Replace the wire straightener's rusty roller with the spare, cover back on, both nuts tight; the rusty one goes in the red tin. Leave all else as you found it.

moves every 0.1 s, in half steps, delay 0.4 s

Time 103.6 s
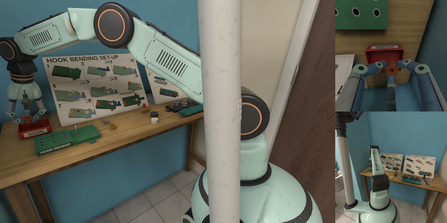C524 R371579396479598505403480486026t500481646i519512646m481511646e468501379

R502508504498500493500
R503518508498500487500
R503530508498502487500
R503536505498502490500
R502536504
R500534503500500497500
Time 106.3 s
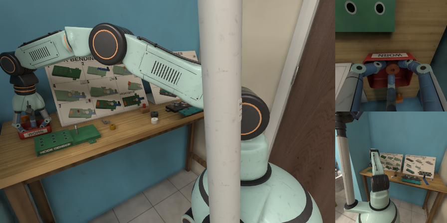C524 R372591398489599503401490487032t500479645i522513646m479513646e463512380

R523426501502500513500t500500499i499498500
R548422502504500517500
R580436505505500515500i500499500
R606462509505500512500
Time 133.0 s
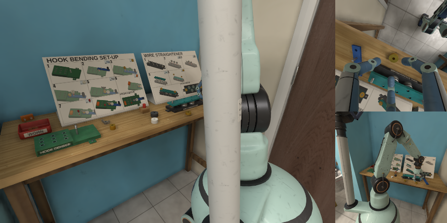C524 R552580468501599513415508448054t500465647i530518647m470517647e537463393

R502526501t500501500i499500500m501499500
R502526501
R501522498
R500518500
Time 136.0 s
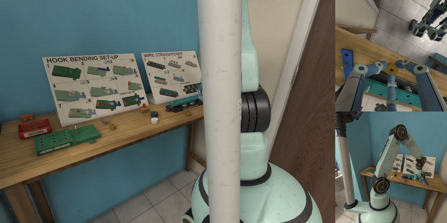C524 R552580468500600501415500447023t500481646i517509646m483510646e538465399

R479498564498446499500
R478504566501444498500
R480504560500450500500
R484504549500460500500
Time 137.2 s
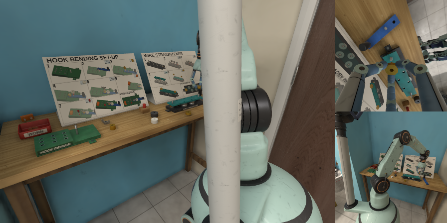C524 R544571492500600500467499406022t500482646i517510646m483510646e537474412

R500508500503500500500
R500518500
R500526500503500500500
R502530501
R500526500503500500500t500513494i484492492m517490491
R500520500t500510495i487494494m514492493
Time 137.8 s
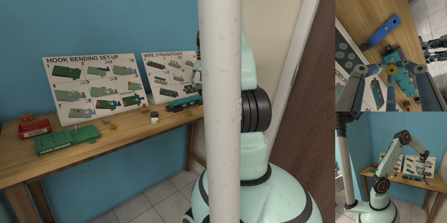C524 R544572492500600501467501406022t500482646i517510646m483510646e537474413

R500516500
R501516498
R500512500
R500510500
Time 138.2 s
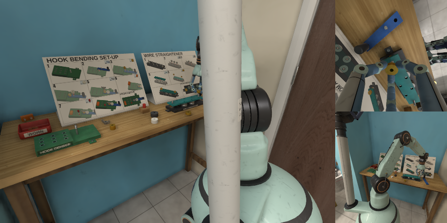C524 R544578492500600503467503406023t500482646i517510646m482510646e537475414

hold
R500502500
hold
hold
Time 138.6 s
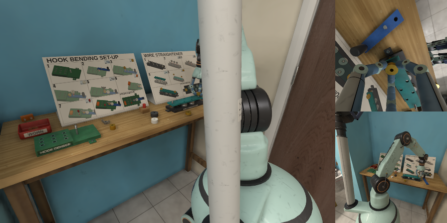C524 R544581492500600503467503406023t500481646i517510646m483510646e537475415

Rt500512495i485493493m515491492
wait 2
R500500500500518500500
R498500499499542502500
R498502499500576503500t500511495i486494493m514491493
R500502500502602501500i485494493
R500500500502612501500t500513494i483493491m516489491
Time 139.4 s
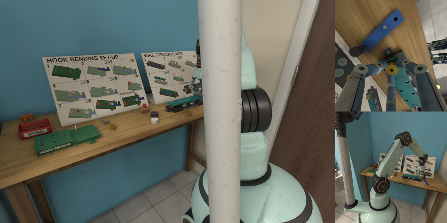C524 R544581492500600503465502406023t500481646i517510646m483510646e537476415

R499500502502616501500t500515493i481492490m518488489
R497500500500616503500t500516492i480491489m519487488
R499500502500616503500m519488489
R499500502502616501500
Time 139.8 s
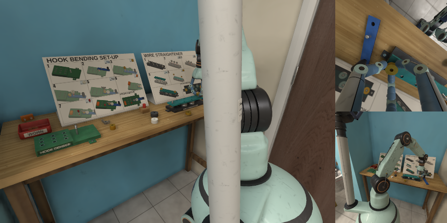C524 R544581492501600502412502453023t500481646i517509646m483511646e537476415

R499500502502616501500
R499500502500616503500
R499500502500614503500
R499500502502616501500i480493490m518486489
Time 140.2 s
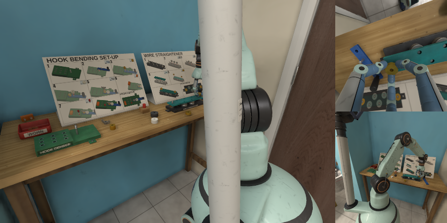C524 R544581491503600500407502538022t500482646i517509646m483511646e537476416

R499500502502614501500
R500500500500614503500
R500500500500616503500
R500500500502614501500
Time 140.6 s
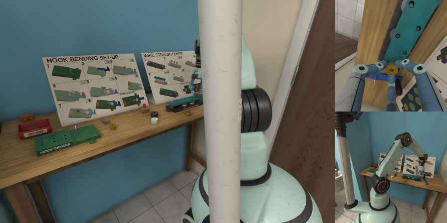C524 R544581491502600498471502596022t500482646i517509646m483511646e537477416

R500500500502616501500
R502500501502618501500
R502500501502616501500
R500500500502616501500
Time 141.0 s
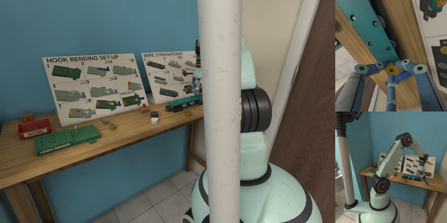C524 R544581491500600497554502584022t500482646i517509646m483511646e537477417

R500500500500616503500t500515493i479493490
R500500500500614503500
R501500498502616501500
R501500498502614501500
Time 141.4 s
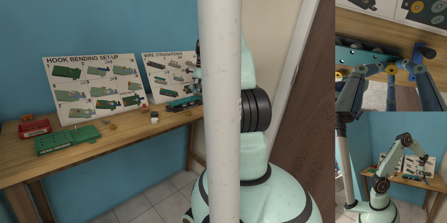C524 R543581492498600499599502512022t500482646i517509646m483511646e538477417

R500500500502616501500
R500500500500618503500
R498500499500608503500
R498500499500566500500
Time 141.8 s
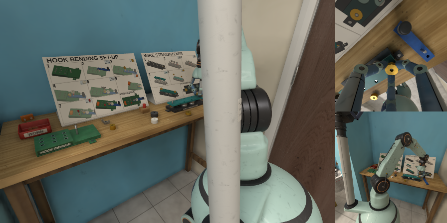C524 R544581492498600500580502441022t500482646i517510646m483510646e538476416

R498500499500522500500
R498500499500504500500
hold
hold
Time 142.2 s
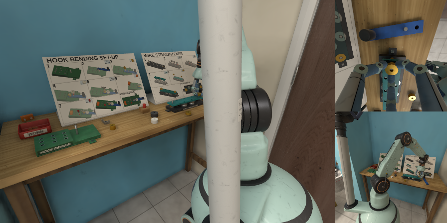C524 R544581492499600502509502400022t500482646i517510646m483510646e538476415

R498500499498498499500t500512494i484494492m515490492
R498500499495494496500t500504499i494498498m505497498
R498500499497478497500t500499500i501501500m499501500
R498500499498456499500t500497500i503502500m497502500
R498500499498424499500t500496500i504502500m496503500
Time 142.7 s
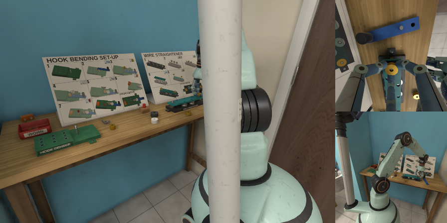C524 R544581492499600502507502400022t500482646i517510646m483510646e538476415

R500500500498398499500t500495500i505502500m496503500
R500500500500386497500i503501500m498502500
R500500500501386498500
R500500500498384499500
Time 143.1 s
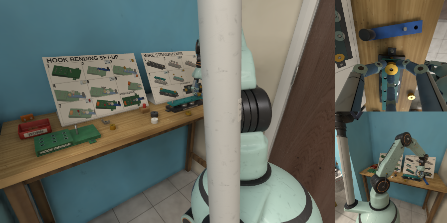C524 R544581492500600500524500403027t500479647i518511646m481510646e537476416

R500500500498382499500
R500500500498386499500
R500498500498384499500
R500500500498384499500
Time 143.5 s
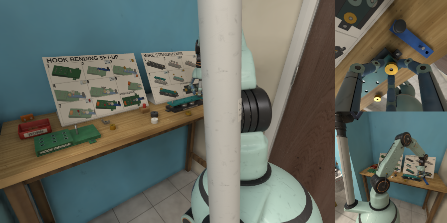C524 R544581491500600500592500461036t500474647i522513646m478513646e537476416

R500500500501384498500
R500500500501386498500
R500498500498386499500
R500500500498386499500
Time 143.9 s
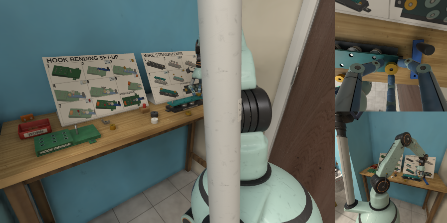C524 R544581491500600500589500546036t500474647i522513646m478513646e537476416

R502500501498384499500
R500500500500386497500
R500500500500384497500
R500500500500382497500
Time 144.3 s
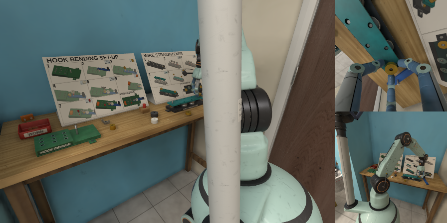C524 R544581491500600500522500598036t500474647i522513646m478513646e537476416

R500500500498384499500
R500498500498386499500
R500498500500386497500
R500500500500384497500
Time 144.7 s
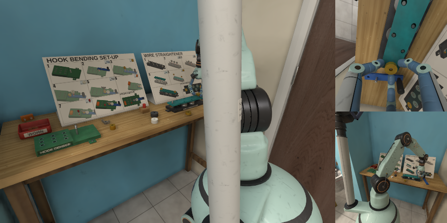C524 R544581491500600500439500579036t500474647i522513646m478513646e537476416

R500500500500386497500
R500500500498386499500
R500500500498384499500
R500500500500384497500
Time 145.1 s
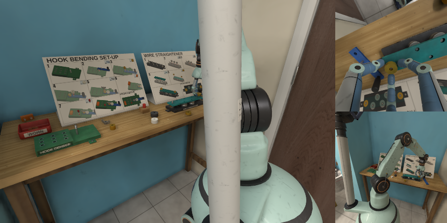C524 R544581491500600500400500503036t500474647i522513646m478513646e537476416

R500500500501392498500
R500500500500432500500
hold
hold
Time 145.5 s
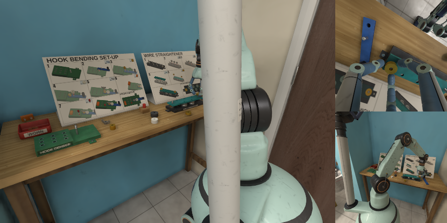C524 R544581492500600500433500426036t500474647i522513646m478513646e537476416

hold
Rt500506500i496498500m503498500
hold
R500500500500502500500t500506499i496498500m503498500
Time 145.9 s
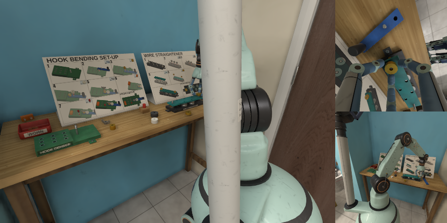C524 R544581492500600500468500405036t500474647i522513646m478513646e537476416

R500500500500506500500t500506500i496498500m503498500
R500500500500510500500t500501500i496498500m503498500
R500500500500518500500i500500499m501499501
R500500500500556500500t500507497i492495496m507496497
R500500500502596501500t500514494i485491492m514491493
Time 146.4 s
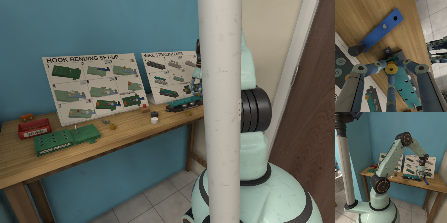C524 R544581492500600500467500406027t500480647i519511647m481512646e537476416

R500500500500614503500t500518491i479489488m519488488
R501500498500620503500
R500500500502618501500i480489489
R498498499502618501500
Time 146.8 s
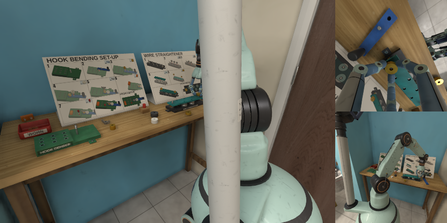C524 R544581492500600500440500420024t500481647i518510646m482511647e537476416

R498498499500618503500m517490490
R500498500500618503500
R500498500500618503500
R499498502500618503500
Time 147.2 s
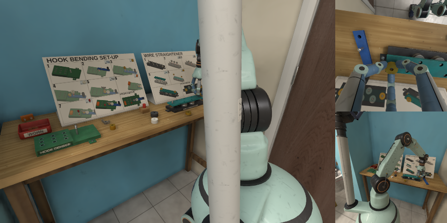C524 R544581492500600500400500497022t500482646i517510646m483510646e537476416

R499498502502618501500
R499498502502616501500
R499498502502618501500
R499498502502620501500
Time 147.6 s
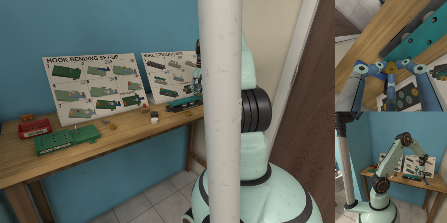C524 R544581491500600500436500577022t500482646i517510646m483510646e537476416

R499498502502620501500
R500498503502618501500
R500498503502616501500
R502498501503616503500
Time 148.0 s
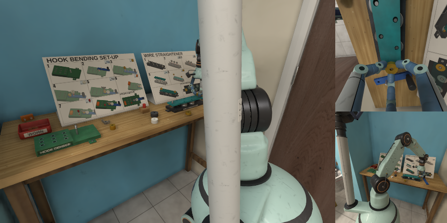C524 R544581491500600499507500600022t500482646i517510646m483510646e537476416

R502498501503618503500
R502498501502616501500
R502498501500618500500
R502498501500618500500
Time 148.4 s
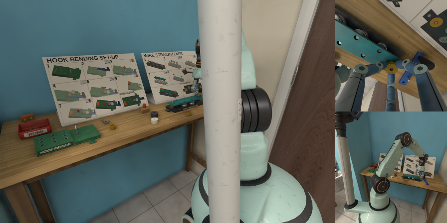C524 R544581491500600499582500557022t500482646i517510646m483510646e537476416

R502498501502620501500
R503498500502618501500
R503498500502616501500
R503498500502608501500
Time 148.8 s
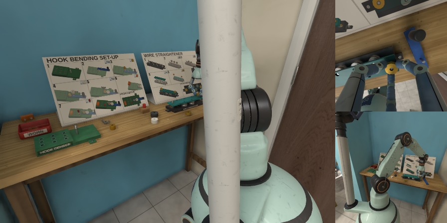C524 R544581491500600500592500461022t500482646i517510646m483510646e537476416

R501498498500568500500
R501498498500524500500
hold
hold
